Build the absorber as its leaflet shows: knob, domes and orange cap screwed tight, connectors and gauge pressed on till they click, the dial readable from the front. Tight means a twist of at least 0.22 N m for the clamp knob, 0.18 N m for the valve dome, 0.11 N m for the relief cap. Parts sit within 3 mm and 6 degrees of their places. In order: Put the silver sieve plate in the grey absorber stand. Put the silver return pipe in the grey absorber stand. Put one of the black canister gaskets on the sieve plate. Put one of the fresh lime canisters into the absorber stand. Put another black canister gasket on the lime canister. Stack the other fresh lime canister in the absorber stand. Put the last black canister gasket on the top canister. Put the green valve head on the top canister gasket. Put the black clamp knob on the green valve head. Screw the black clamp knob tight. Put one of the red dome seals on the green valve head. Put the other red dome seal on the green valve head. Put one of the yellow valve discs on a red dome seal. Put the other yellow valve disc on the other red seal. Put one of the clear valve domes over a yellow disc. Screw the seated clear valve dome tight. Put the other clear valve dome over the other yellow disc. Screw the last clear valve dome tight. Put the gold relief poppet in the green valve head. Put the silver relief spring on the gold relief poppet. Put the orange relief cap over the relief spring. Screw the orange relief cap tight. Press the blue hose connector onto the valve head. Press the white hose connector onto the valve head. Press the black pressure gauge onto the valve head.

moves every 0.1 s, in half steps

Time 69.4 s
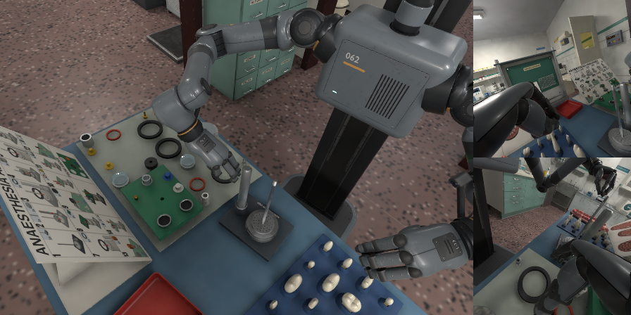C552 R502666380514597520576502435090t517494624i528599625m506600625r487540566e493628470 L566626303445582516578544546000t516462623i524451624m506450624r487449621e673655338

Rt500498500i500502500m500479496 Li500498500
Rt500496499i500504500m500459482 Li500498500
Rt500494498i500504499m500451461 Li500498500
Ri500503499m500465456 Li500498500
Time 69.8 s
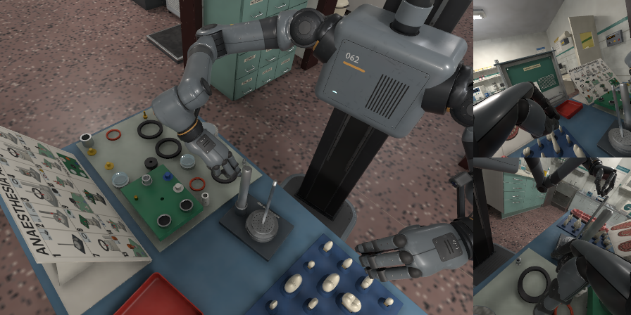C552 R502666380514597520576502435075t516490623i529603624m506560607r487540566e493628470 L566626303445582516578544546000t516462623i524451624m506450624r487449621e673655338

Rm500484468 Li500498500
Li500498500
Li500498500
Li500498500
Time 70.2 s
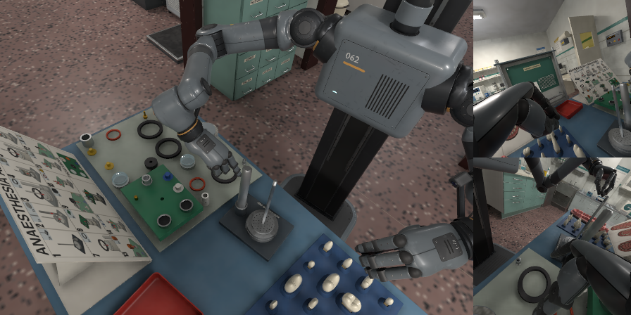C552 R502666380514597520576502435070t516487622i529603625m506544575r487540566e493628470 L566626303445582516578544546000t516462623i524451624m506450624r487449621e673655338

Rt500506502i500499500 Li500498500
R503504505t501507502 Li500498500
R505512511t501512503i500495501m500500499 Li500498500
R509526514t500502501i500500499 Li500498500
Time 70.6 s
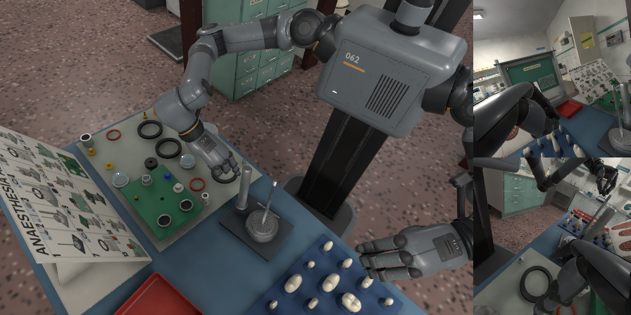C552 R503668381514597520576502435060t517494624i528597626m506544575r487540566e494628471 L566626303445582516578544546000t516462623i524451624m506450624r487449621e673655338

R512538516t500504501i501500500 Li500498500
R509542514t500497499i501506498 Li500498500
R503538507t500501500i501505499 Li500498500
R501532502t500504501i500499500m500500499r500500499 Li500498500
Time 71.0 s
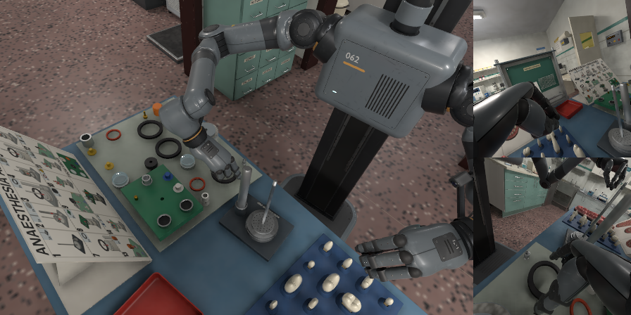C552 R504677384514597520576502435059t517496624i528597626m506544574r487540566e495631474 L566626303445582516578544546000t516462623i524451624m506450624r487449621e673655338

R500522500t500510502i500493501m500500497r500500497 Li500498500
R500512500i500493501 Li500498500
Rt500505501i500498501m500500497r500500497 Li500498500
Rt499503500m500500497r500500497 Li500498500
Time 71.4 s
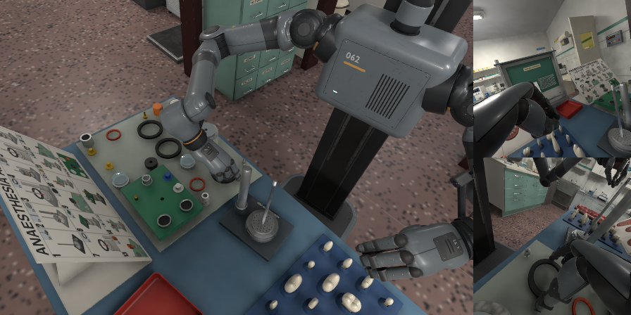C552 R504679383514597520576502435053t517500625i528594627m506544571r487540563e496632474 L566625303445582516577544546000t516462623i524451624m506450624r487449621e673655338

Ri500499500m500500497 Li500498500
Rt500504500i500498500m500500497r500500497 Li500498500
Rm500500497r500500497 Li500498500
Rt499502500i500499500m500500497 Li500498500
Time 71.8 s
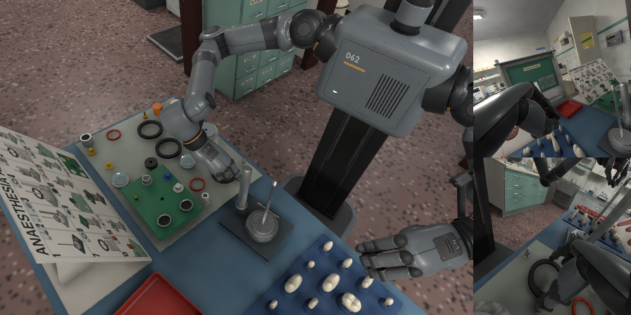C552 R504679383514597520576503435053t517499625i528594627m506544567r487540559e496632474 L566626303445582516577544546000t516462623i524451624m506450624r487449621e673655338

R500504500t499500500i500501500m500500497r500501498 Li500498500
R500502500t499502500m500500499r500502500 Li500498500
R500500500t500506501i500496501r500502500 Li500498500
Rm500501499r500501499 Li500498500
Li500498500
Ri500497500m500501498r500501498 Li500498500
